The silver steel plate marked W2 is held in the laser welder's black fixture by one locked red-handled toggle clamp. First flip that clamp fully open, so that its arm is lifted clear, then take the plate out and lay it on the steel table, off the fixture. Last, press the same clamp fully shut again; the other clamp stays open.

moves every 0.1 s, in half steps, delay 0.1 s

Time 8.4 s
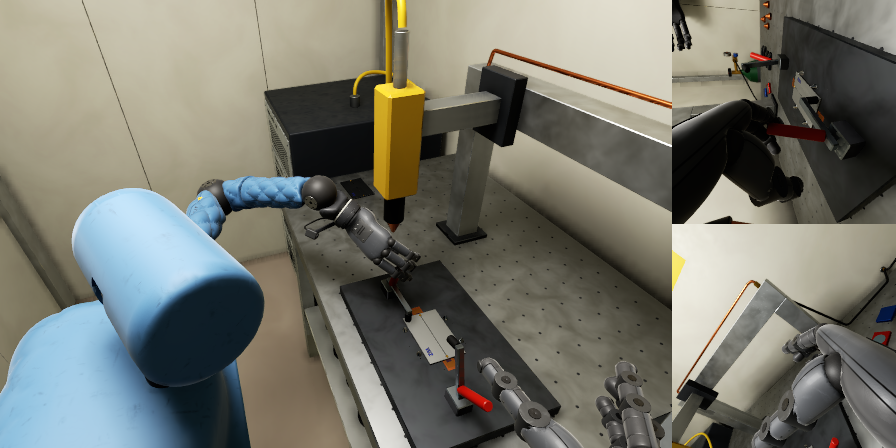C535 R548581301505505600599512495096t517487622i529606624m506607625r482607621e521628198 L528638410572565524466503594050t517482623i528406623m506425625r485424621e419622454

L470512559471500490500i497535499
R497498503 L483524533479502494500i498522497
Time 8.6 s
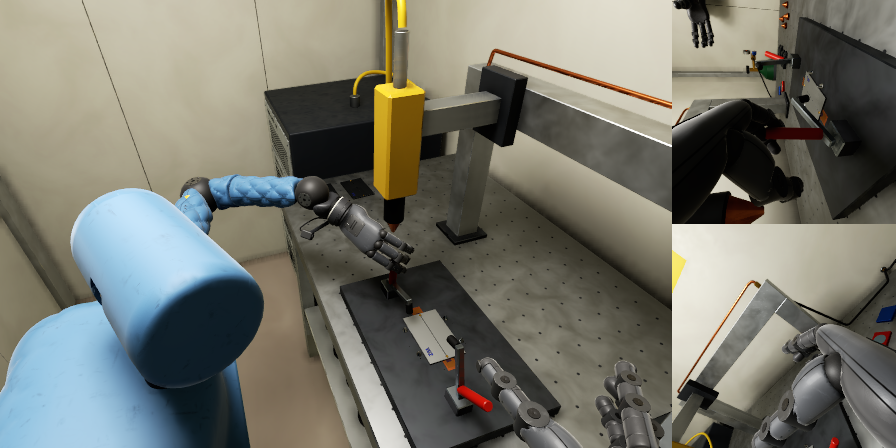C535 R547581301504505600599512495096t517487622i529606623m506607625r482607621e521627198 L525638415575563518465516592043t517482623i527421625m506425625r485424621e409619453

L491526516486504498500
R500498494 L492514506i500505498
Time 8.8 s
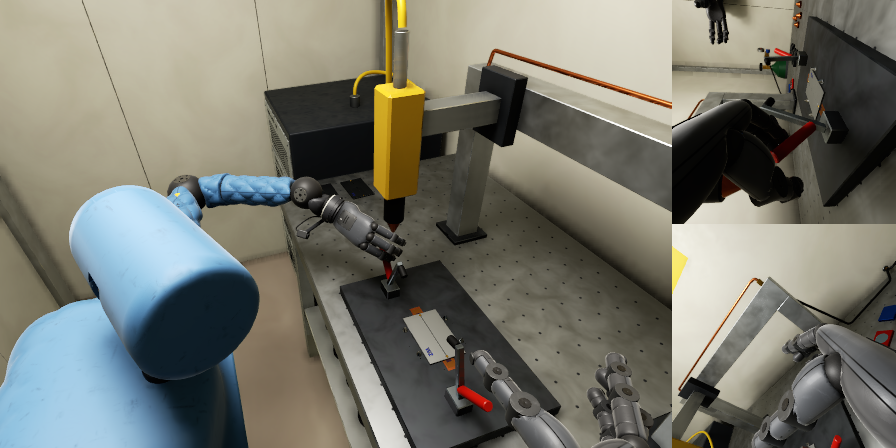C535 R547581302504506600599512495096t517487622i529606623m506607625r482607621e521628198 L523640420577563513465525590035t517482623i525436624m506425625r485424621e405618452

L493508502499502501500i500502499
Li500501499
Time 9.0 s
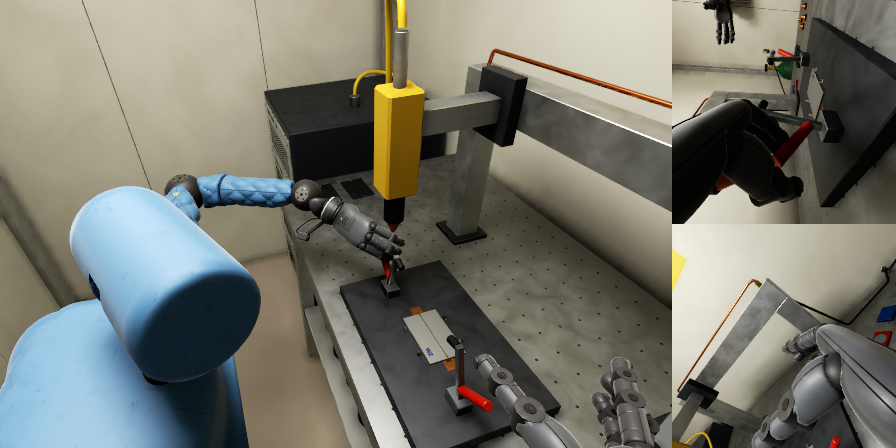C535 R547581301505505600599512495096t517487622i529606623m506607625r482607621e521627198 L523641421578562510466528590036t517482623i525436624m506425625r485424621e404618452

Li500499500
R497496500 L491504498t500501500i500497500m500499500r500499500
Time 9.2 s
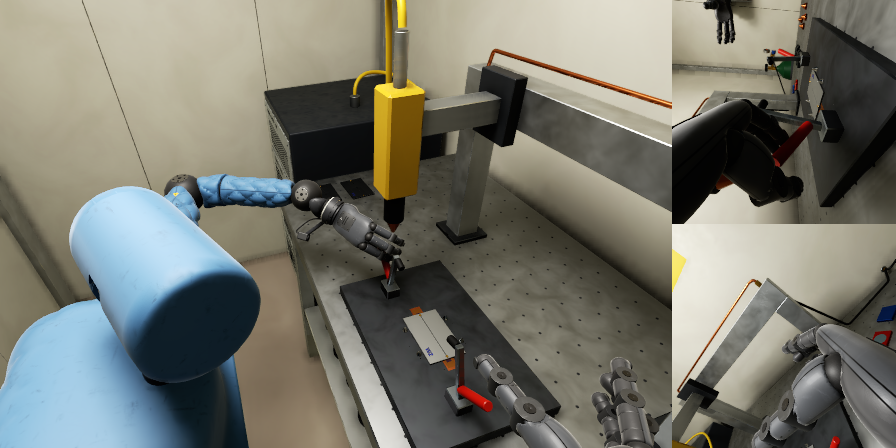C535 R547581302505505600599512495096t517487622i529606623m506607625r482607621e521628198 L523641421578562510466528590036t517482623i525434623m506425625r485424621e404618452

L481496494500502503500t500507500i501490501m500493500r499494500
L470486489497500506500t500512500i502482501m500488500r499488500
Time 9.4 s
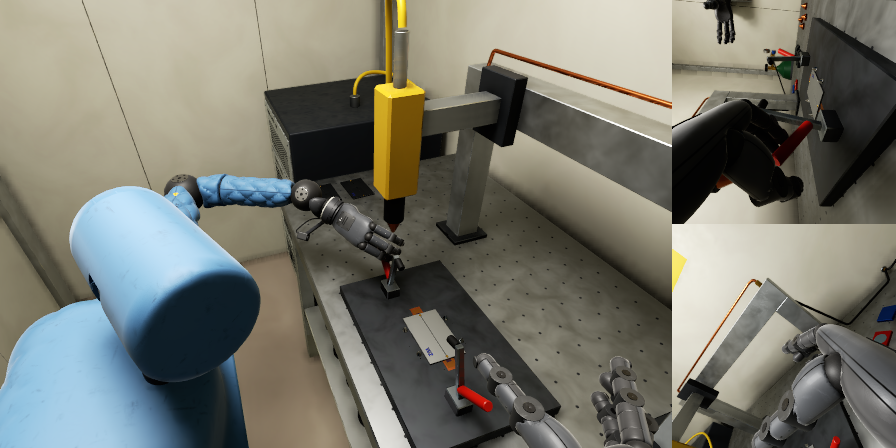C535 R547581302505505600599512495096t517487622i529606623m506607625r482607621e521628198 L523641421578562510466528590037t517482623i525432624m506424625r485424621e404617452

L448476477493494510500t500517500i502475500m500484500r499484500
L435466473489486515500t500518500i503474499m500483500r499484500
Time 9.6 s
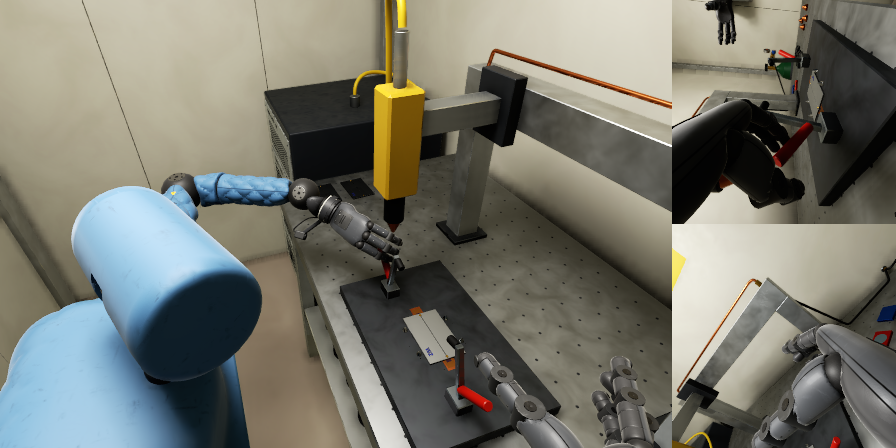C535 R547581302505506600599512495096t517487622i529606623m506607625r482607621e521628198 L520640420577564510465528589050t517487624i526423625m506418625r484419621e401616451

L435464465483480522500t500517499i502483500m500482500r498482500
L443466459478476526500t500515498i501490499m500485499r499489500e468474484
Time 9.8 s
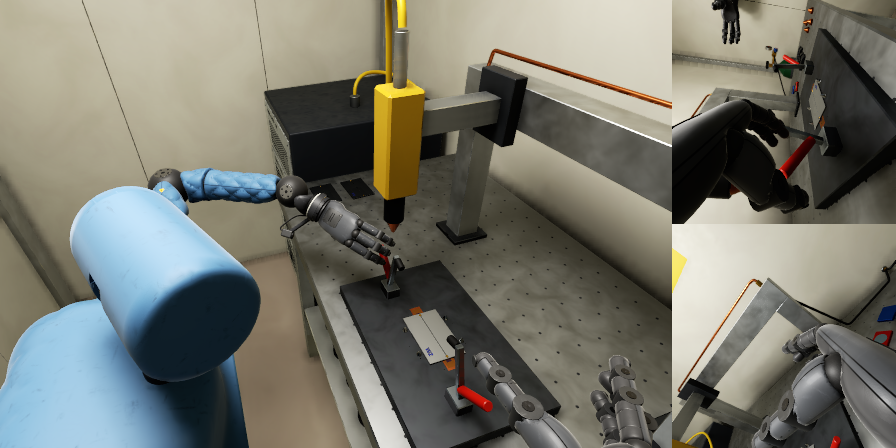C535 R547581302505505600599512495096t517487622i529606623m506607625r482607621e521628198 L513637418573568511459530586075t517498624i528406625m506408625r483408621e395611449

L473466456478474524500t500509498i501495499r499492500e500492500
L503462459480474519500m500496500r500495499
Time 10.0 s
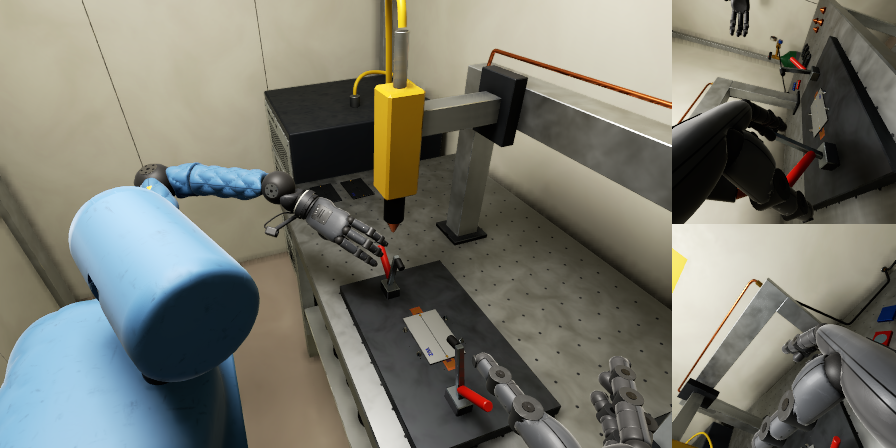C535 R547581302505505600599512495096t517487622i529606623m506607625r482607621e521628198 L507634413565575512449531580096t517509623i529396624m506397625r482398622e391607447

L521466459478474518500
R499498499 L537470460479470516500
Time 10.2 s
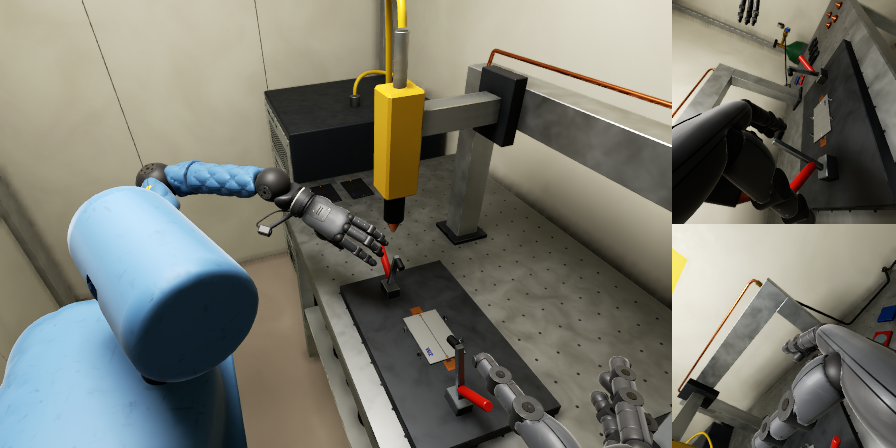C535 R547581302505505600599512495096t517487622i529606623m506607625r482607621e521628198 L506630409558581512439533572096t517513622i529396624m506393624r482395621e394608448

L548476457481466515500e651580528
L552488452481462515500e660556509
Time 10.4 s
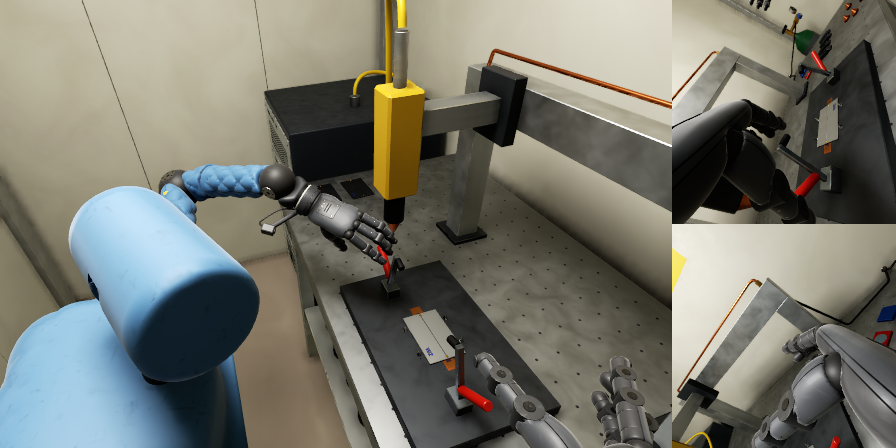C535 R547581302505505600599512495096t517487622i529606623m506607625r482607621e521628198 L510628405551585512429533562096t517513622i529395624m506393625r482393621e406617452

L546502450482458516500e654534492
L540516447482456519500
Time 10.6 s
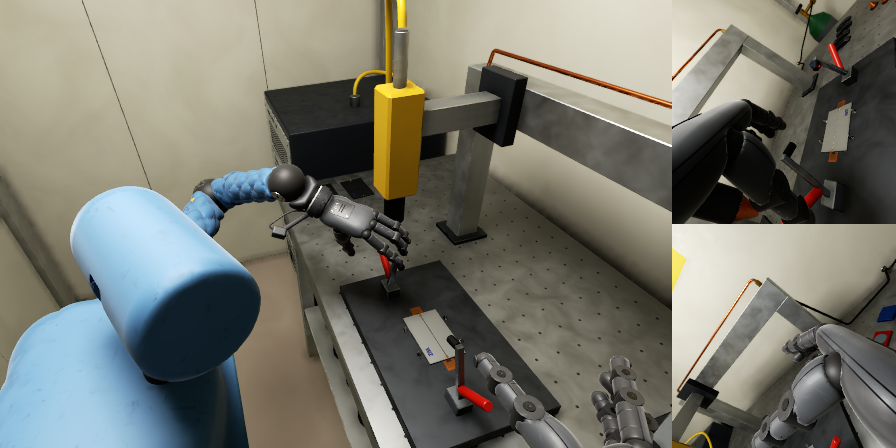C535 R547581302505506600599512495096t517487622i529606623m506607625r482607621e521628198 L516626400544589512420533549096t517513622i529395624m506393625r482393621e423623454

L538524450484456520500
L539528452484456520500
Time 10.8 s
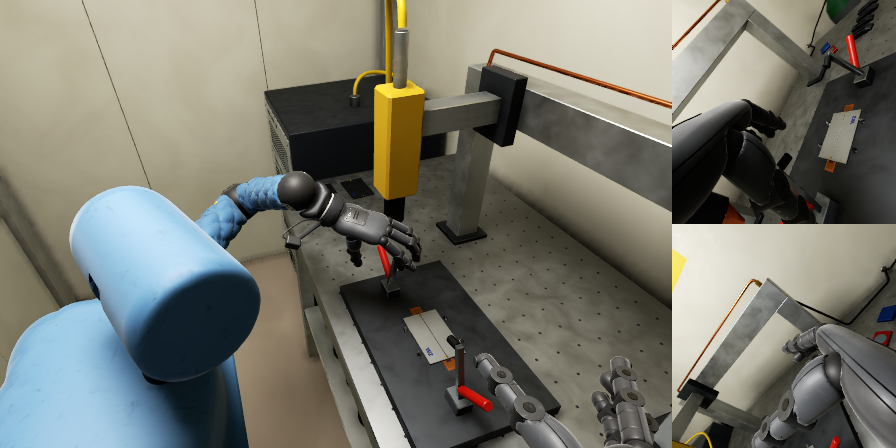C535 R547581302505505600599512495096t517487622i529606623m506607625r482607621e521627198 L520628394536593513410530533096t517513622i529395624m506393625r482393621e439626452

L542528452484456520500
L543528453484458520500
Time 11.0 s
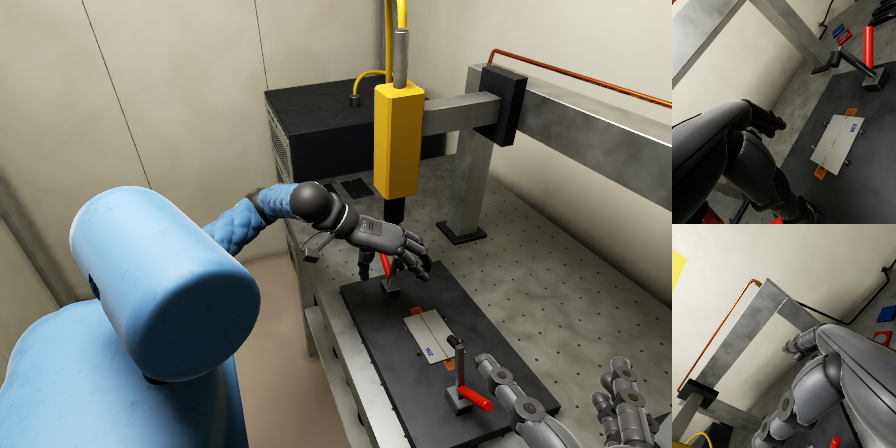C535 R547581302505505600599512495096t517487622i529606623m506607625r482607621e521627198 L524632389526596512404524516096t517513622i529395624m506393625r482393621e453627447

L543526456482458519500e588494445
L539524460485462516500e569482452
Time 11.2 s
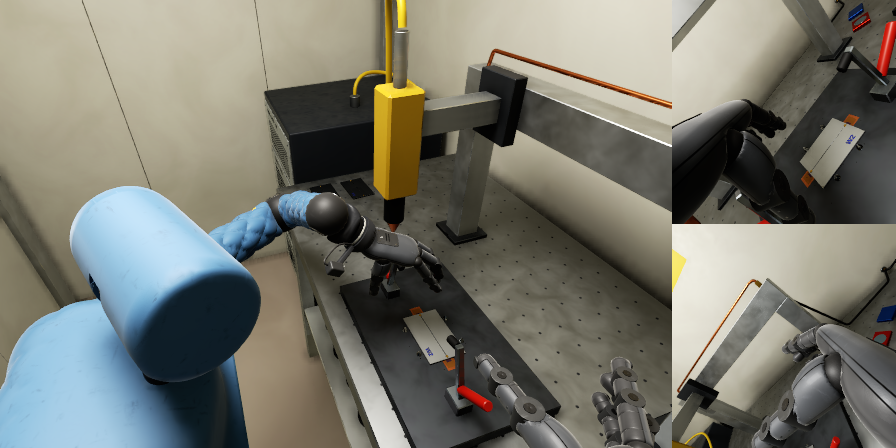C535 R547581301505505600599512495096t517487622i529606623m506607625r482607621e521627198 L529635384516598509401517499096t517513622i529395624m506393625r482393621e465627441

L534520466486466515500e552474461
L523516475489474512500e536478473
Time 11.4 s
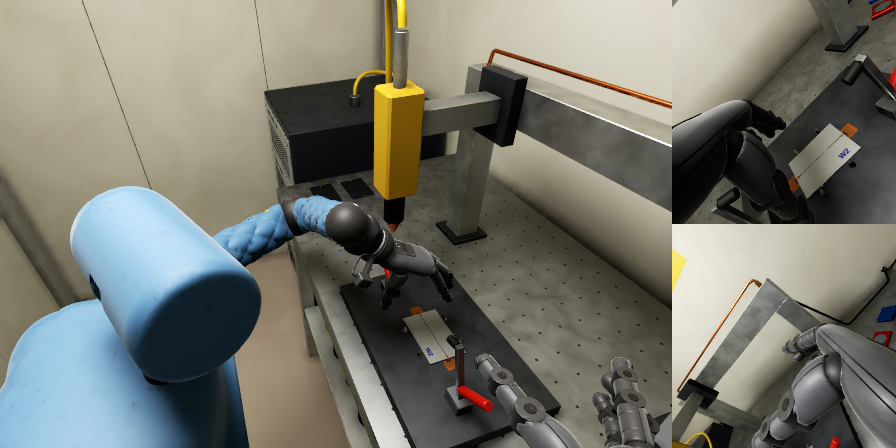C535 R547581301505505600599512495096t517487622i529606623m506607625r482607621e521627198 L534638379509599505402509483096t517513622i529395624m506393625r482393621e473625436

L515510484493484507500e522484482
L508504491497492503500e512492490
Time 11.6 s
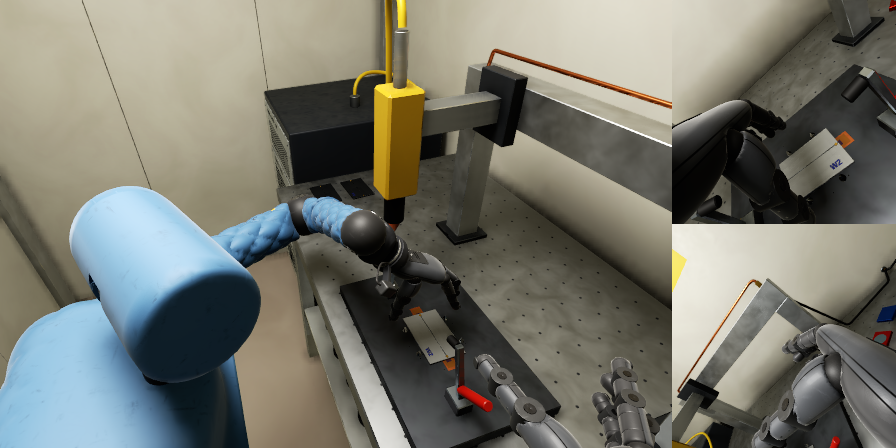C535 R547581301505505600599512495096t517487622i529606623m506607625r482607621e521627198 L537640376503600502404503473096t517513622i529395624m506393625r482393621e477623433

hold
hold
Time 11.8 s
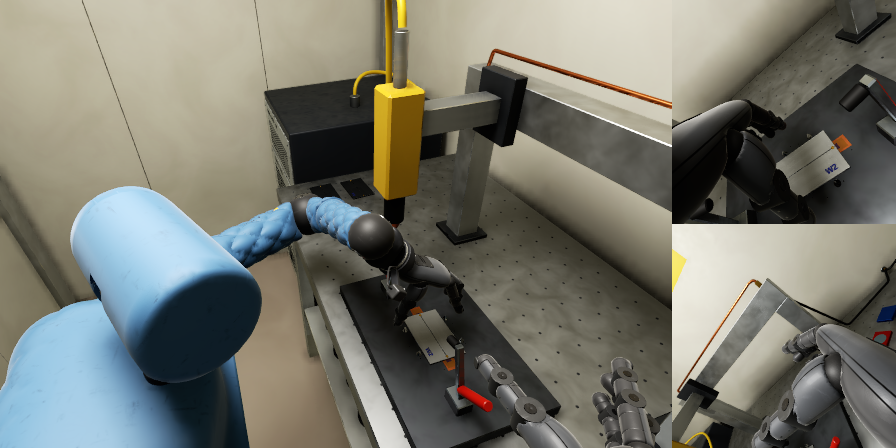C535 R547581301505505600599512495096t517487622i529606623m506607625r482607621e521627198 L538641375501600501405502469096t517513622i529395624m506393625r482393621e478621431

hold
hold
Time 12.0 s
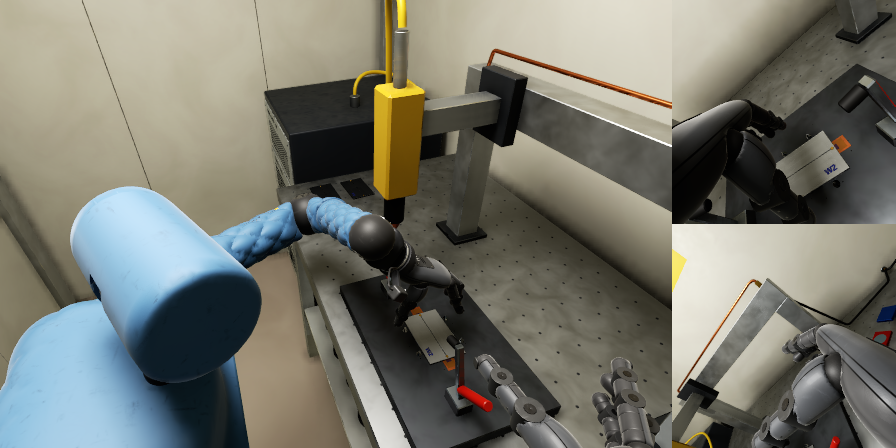C535 R547581301505505600599512495096t517487622i529606623m506607625r482607621e521627198 L538641375502600501405502469096t517513622i529395624m506393625r482393621e478621431

hold
L496496502
hold
L496496502
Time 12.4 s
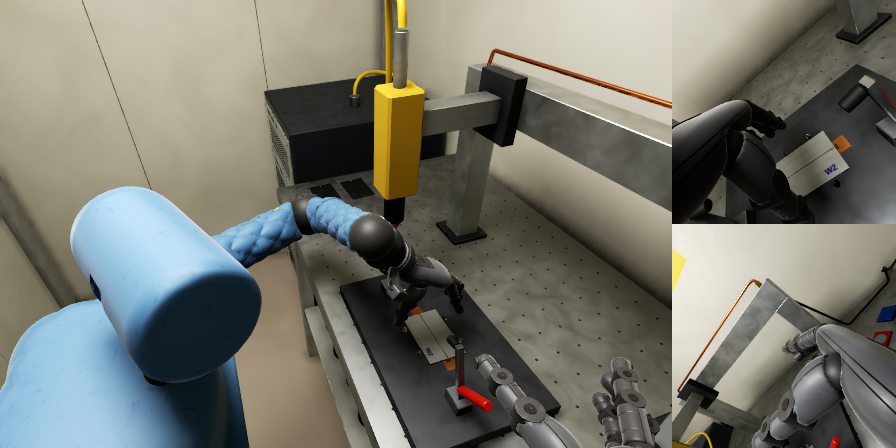C535 R547581301505505600599512495096t517487622i529606623m506607625r482607621e521627198 L538641375502600501405502469096t517513622i529395624m506393625r482393621e478621432

hold
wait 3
Lr500504501
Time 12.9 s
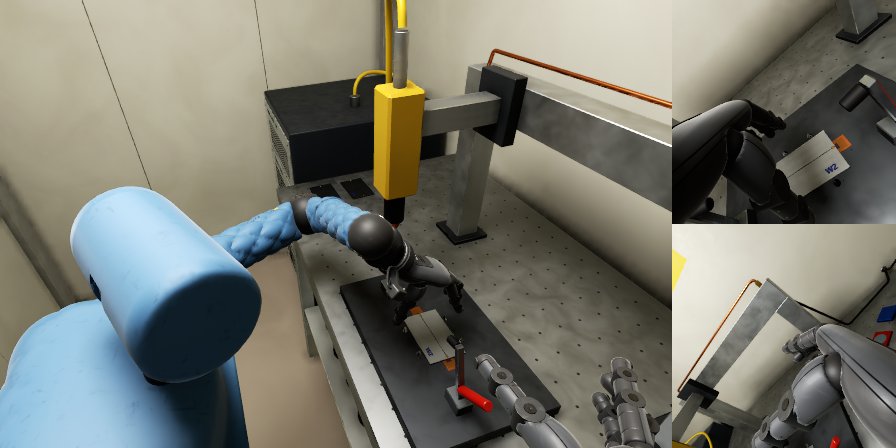C535 R547581301505505600599512495096t517487622i529606623m506607625r482607621e521628198 L537641375502600501405502469096t517513622i529395624m506393625r482393621e478621432

Lr502525500
Lr505558481
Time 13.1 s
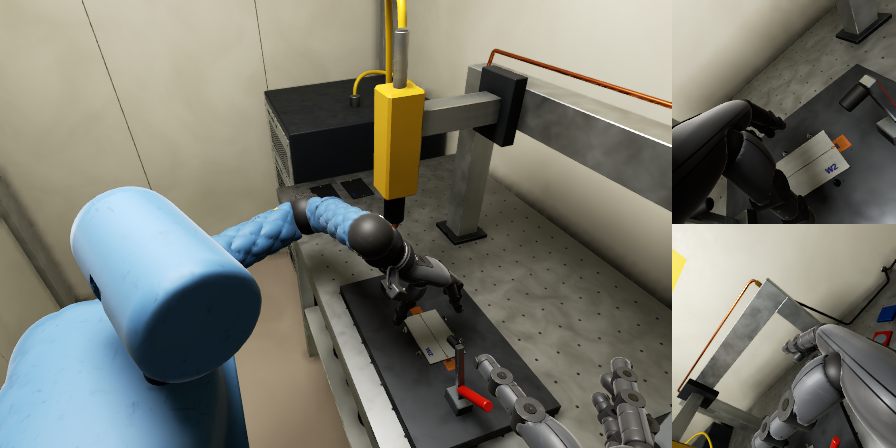C535 R547581301505505600599512495096t517487622i529606623m506607625r482607621e521628198 L537641375502600501405502469096t517513622i529395624m506393625r482395621e478621432

Lr505561455
Lr502538449
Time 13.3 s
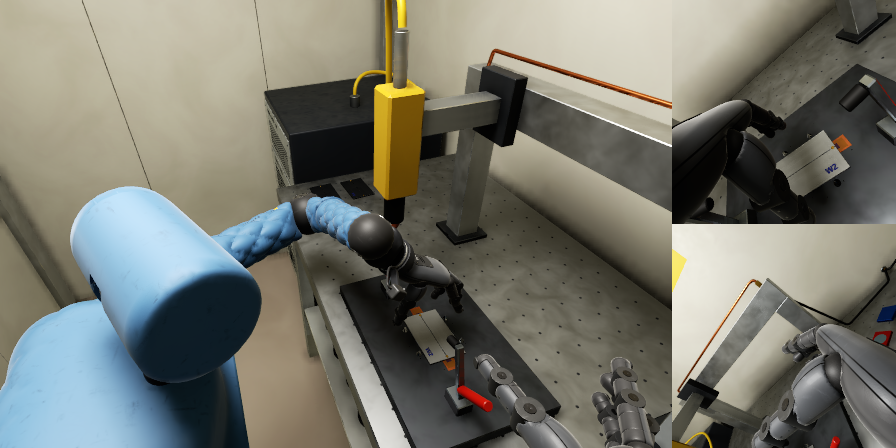C535 R547581301505505600599512495096t517487622i529606623m506607625r482607621e521628198 L537641375502600501405502469096t517513622i529395624m506393625r486436613e478621432

Lr500511464
Lr500501488
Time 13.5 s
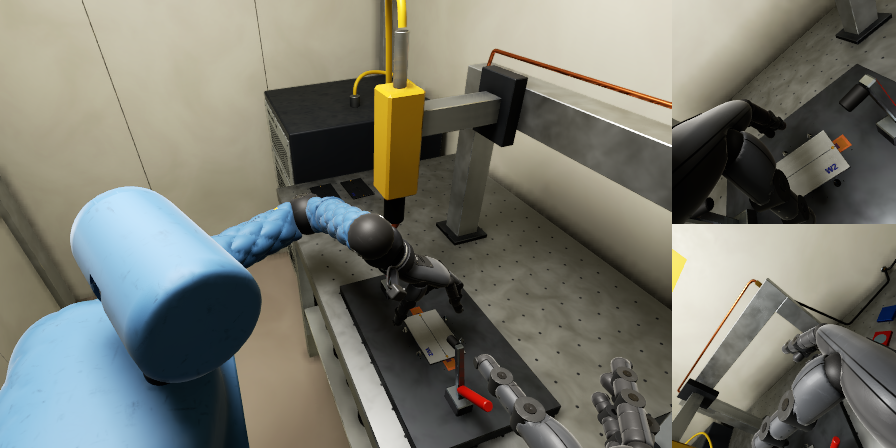C535 R547581301505505600599512495096t517487622i529606623m506607625r482607621e521628198 L537641375502600501405502469096t517513622i529395624m506393625r487460575e478621432

Lr500500496
Lr500500498
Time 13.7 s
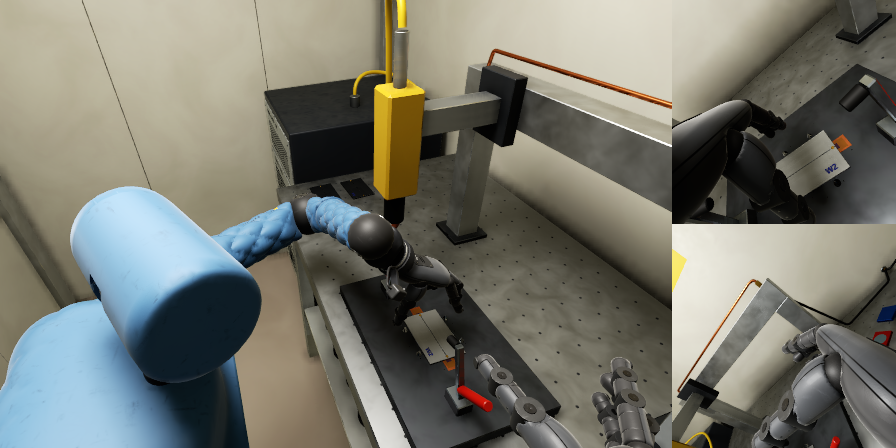C535 R547581301505505600599512495096t517487622i529606623m506607625r482607621e521628198 L537641375502600501405502469096t517513622i529395624m506393625r487460568e478621432

hold
Lt500491502i500502501m500502500
L501504501t500485502i499508501m500508500
L504512501t500482502i499512501m500512500e496496504
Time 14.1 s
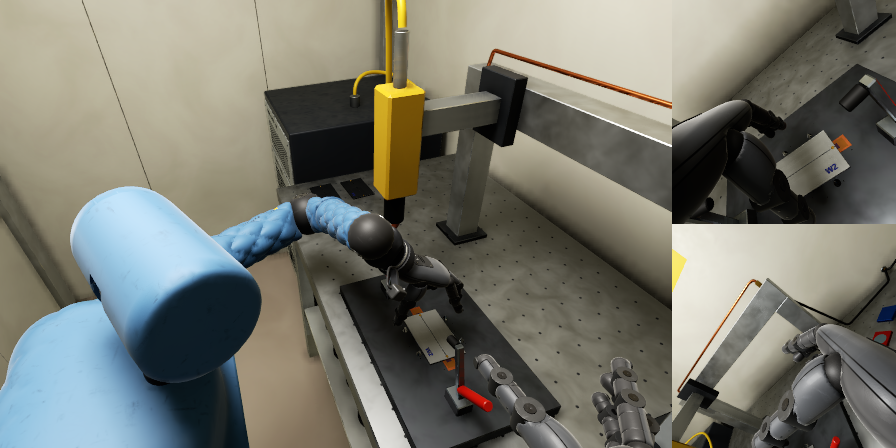C535 R547581301505505600599512495096t517487622i529606623m506607625r482607621e521627198 L537641375502600501405502469096t517512622i529395624m506393625r487460567e478621432

L509520502499498501500i499512500m500511500e495490506
L511524502t500495500i499510500m500512500e496498504
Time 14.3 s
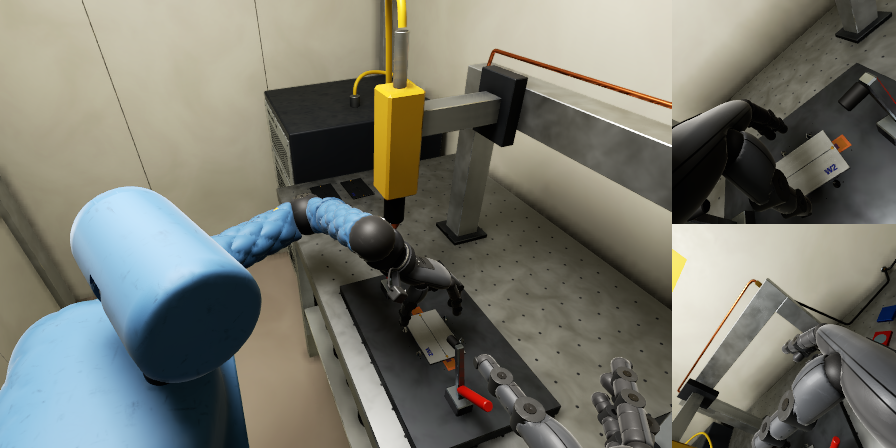C535 R547581301505505600599512495096t517487622i529606623m506607625r482607621e521628198 L538642375502600501405502469082t517500624i528403625m506400625r487460567e478621432

L511528502t500495500i500501500m500503500
L511532502t500499500i500503500m500506500
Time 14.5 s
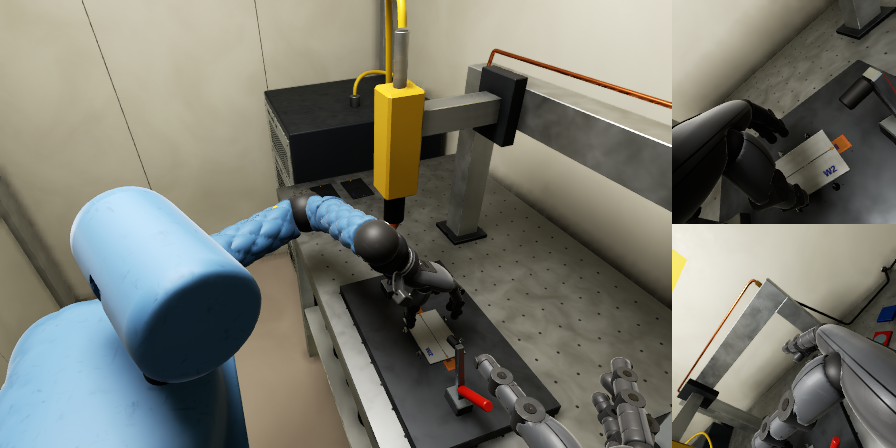C535 R547581301505505600599512495096t517487622i529606623m506607625r482607621e521627198 L540645375501600500405501469070t517494624i528410625m506407625r487460567e477620432

L509530502
L504524501
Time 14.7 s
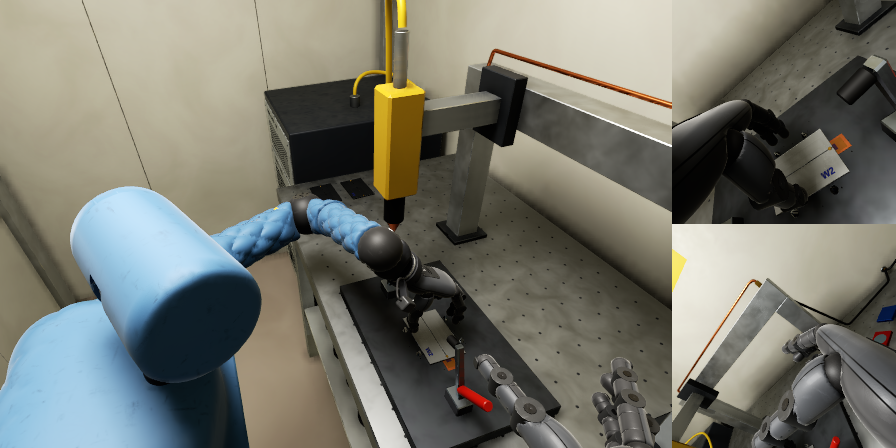C535 R547581301505505600599512495096t517487622i529606623m506607625r482607621e521628198 L541649376501600500405501468067t517493624i527410625m506409625r487460567e477622432

L500518500
L499514501
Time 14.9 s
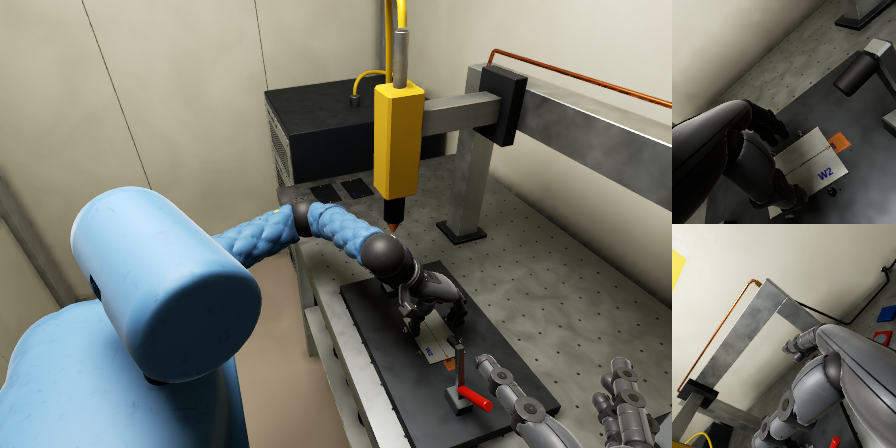C535 R547581301505505600599512495096t517487622i529606623m506607625r482607621e521627198 L542652376501600500405501469065t517493624i527413625m506412625r487460567e477624432

L497514500
L497514500
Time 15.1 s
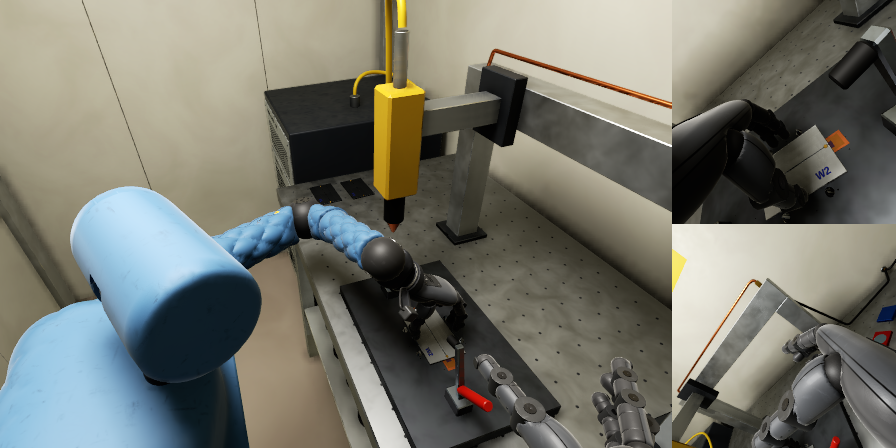C535 R547581301505505600599512495096t517487622i529606623m506607625r482607621e521627198 L542653376501600500405501469065t517493624i527413625m506413625r487460567e477625433

L497512500
L499510501
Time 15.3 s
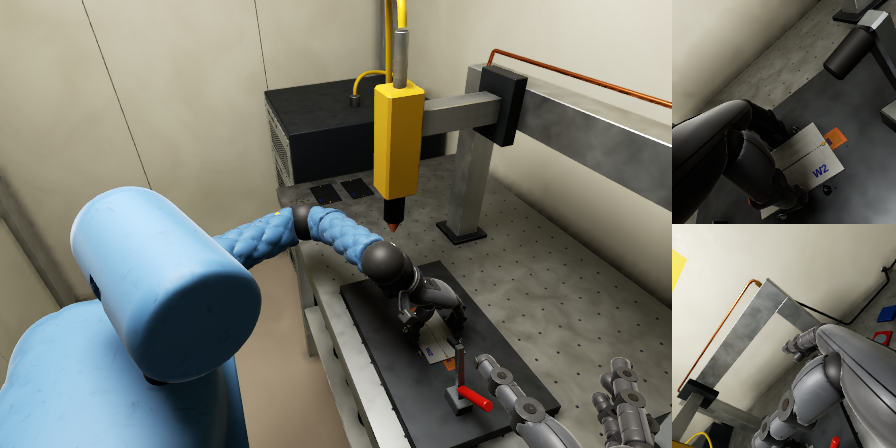C535 R547581301505505600599512495096t517487622i529606623m506607625r482607621e521627198 L542655376501600500405501469065t517493624i527413625m506413625r487460567e477626433

hold
L497504500t500499500m500501500
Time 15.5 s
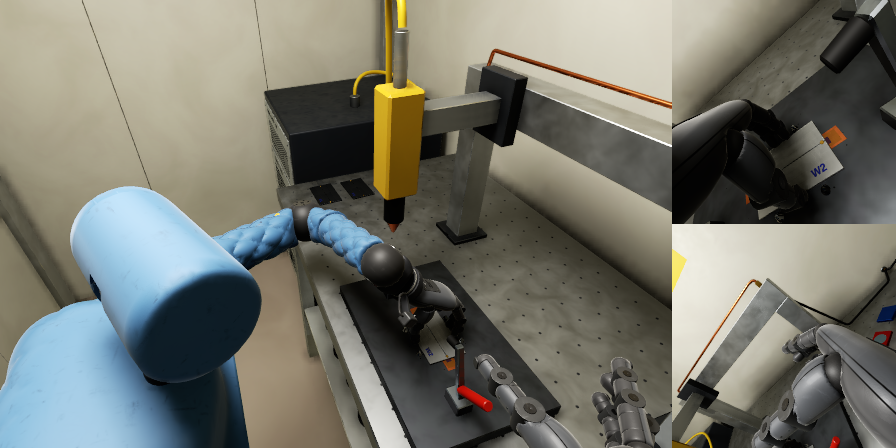C535 R547581301505505600599512495096t517487622i529606623m506607625r482607621e521627198 L542656376502600500405501469065t517494624i527413625m506413625r487460567e476627433

Lt500494500i500503500m500503500r500500498
Lt500490500i500505500m500505500r500500497
Lt501487500i500506500m500507500
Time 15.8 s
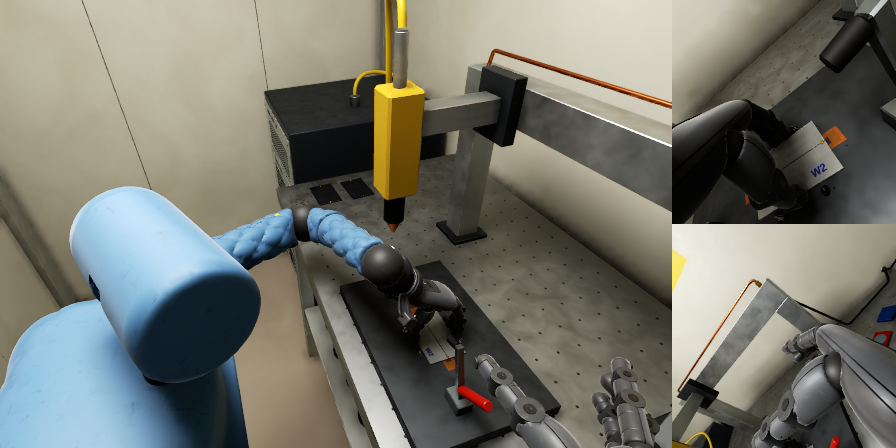C535 R547581301505505600599512495096t517487622i529606623m506607625r482607621e521628198 L542656376502600500405502469063t517493624i527414625m506413624r487460566e476627433

L497500500t502475497i499512499m500513498r500500497
L496498502t503464492i499517498m500520496r500500497
